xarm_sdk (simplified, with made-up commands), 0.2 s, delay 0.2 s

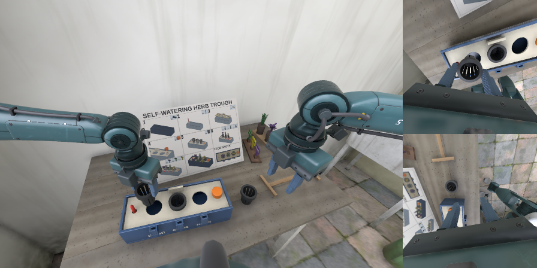R 367 -177 244, 0 0 -100, -86 -50 0, 48. L 364 183 174, 2 2 -100, -24 -97 -2, 55. Base. Head 4 38. Camera 115 5 574, 79 5 -62, 6 -100 0
right.set_servo_cartesian([366.9, -177.4, 244.1, -179.9, 0.0, -59.8])
right.set_gripper_position(370)
left.set_servo_cartesian([363.9, 183.2, 173.9, -178.7, -0.6, -13.9])
left.set_gripper_position(425)
base.move(0.0, 0.0, 0.0)
head.move(3.6, 38.0)

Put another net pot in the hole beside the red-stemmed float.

right.set_servo_cartesian([367.1, -177.3, 244.2, -179.9, 0.0, -59.8])
left.set_servo_cartesian([356.4, 172.7, 156.2, -179.0, -0.5, -13.9])
left.set_gripper_position(412)
base.move(0.1, -0.1, 0.0)
